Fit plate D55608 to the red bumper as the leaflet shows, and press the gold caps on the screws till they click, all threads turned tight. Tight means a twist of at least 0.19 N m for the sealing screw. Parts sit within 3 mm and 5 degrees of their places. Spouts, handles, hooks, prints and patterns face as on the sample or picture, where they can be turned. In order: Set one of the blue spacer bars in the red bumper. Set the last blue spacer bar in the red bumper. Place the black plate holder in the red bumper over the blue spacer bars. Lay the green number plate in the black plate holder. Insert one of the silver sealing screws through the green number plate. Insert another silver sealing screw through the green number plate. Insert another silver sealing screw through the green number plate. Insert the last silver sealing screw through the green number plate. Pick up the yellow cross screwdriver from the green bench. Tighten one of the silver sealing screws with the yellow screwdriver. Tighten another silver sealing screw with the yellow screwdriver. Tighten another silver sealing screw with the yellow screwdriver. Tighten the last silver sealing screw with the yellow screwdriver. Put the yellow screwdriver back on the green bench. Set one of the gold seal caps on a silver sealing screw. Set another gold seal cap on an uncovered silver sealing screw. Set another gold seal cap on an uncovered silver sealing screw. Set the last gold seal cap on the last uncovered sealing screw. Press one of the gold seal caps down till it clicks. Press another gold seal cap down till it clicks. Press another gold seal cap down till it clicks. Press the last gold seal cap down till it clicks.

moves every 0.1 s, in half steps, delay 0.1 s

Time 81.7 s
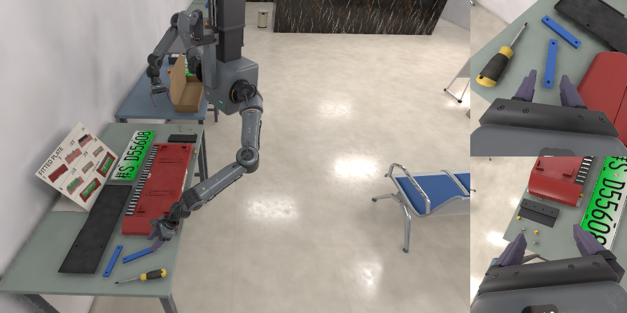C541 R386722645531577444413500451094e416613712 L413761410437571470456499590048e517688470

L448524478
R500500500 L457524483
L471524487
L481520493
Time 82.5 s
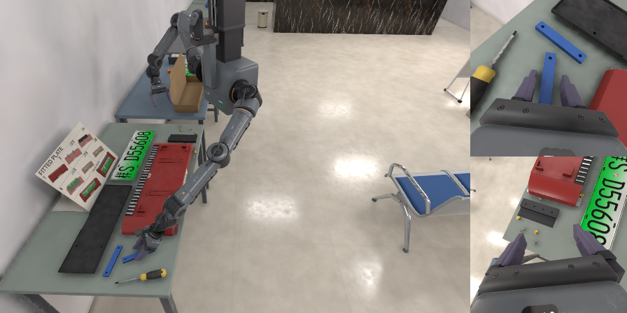C541 R386722645531577444413500451094e416613712 L399770404436571469457500590048e487690479

hold
hold
L502500501500500500460
L500500500500500500460
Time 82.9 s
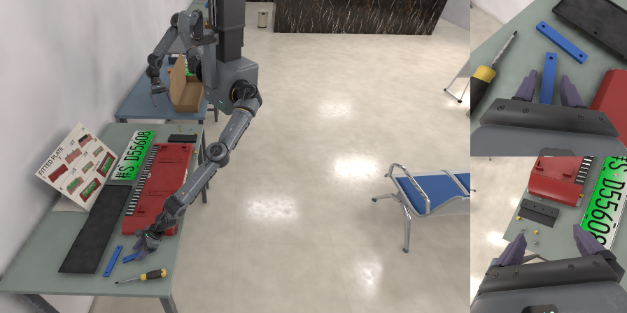C541 R386722645531577444413500451094e416613712 L399770404436571469456500590048e486690480

L500500500500500500460
L500500500500500500460
L500500500500500500470
hold
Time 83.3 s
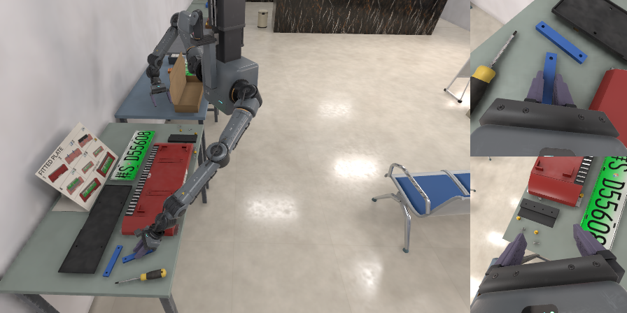C541 R386722645531577444413500451094e416613712 L399769404436571469457500590023e487690479

hold
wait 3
L500494500
L500486500
L501474498
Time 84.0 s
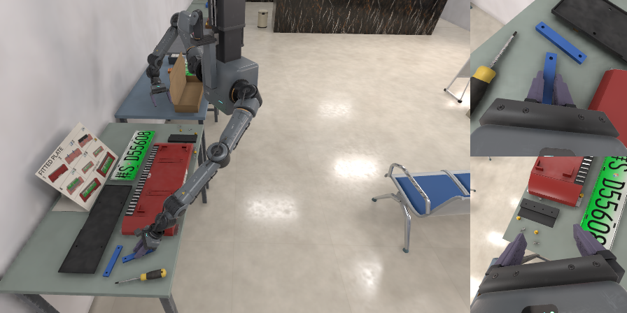C541 R386722645531577444413500451094e416613712 L399769404436571469457500590023e487689479

L500462500
L500456500
L500456500
L500464500
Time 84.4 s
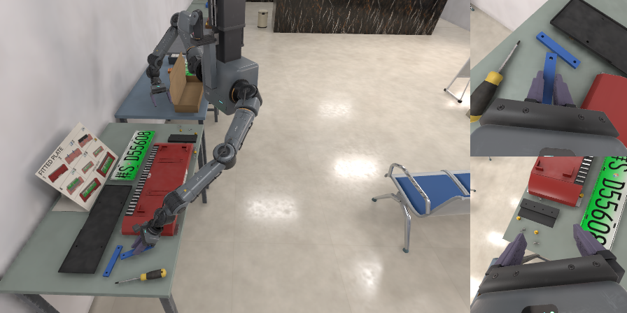C541 R386722645531577444413500451094e416613712 L399760404436571469456501590023e494687475

L500474500
L500488500
L500496500
hold
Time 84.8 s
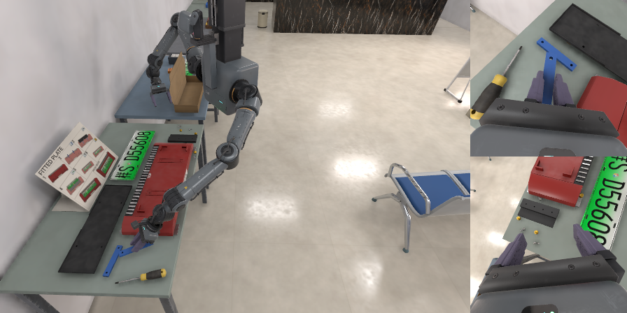C541 R386722645531577444413500451094e416613712 L399756404436571469457500590023e498685473

hold
B499501500
B493506500
B482516500
B474523500
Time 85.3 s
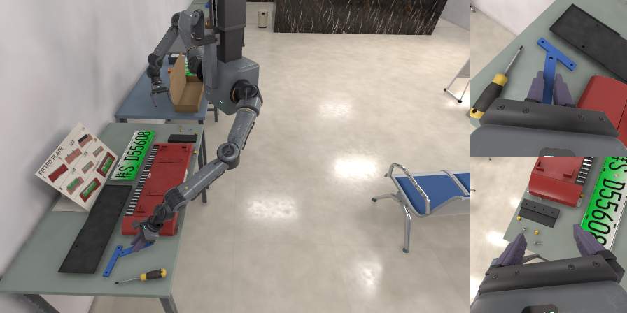C541 R388722645531577444413499451094e417613712 L400756404436570469457500590023e499685473

B473524500
B481517500
B493507500
hold
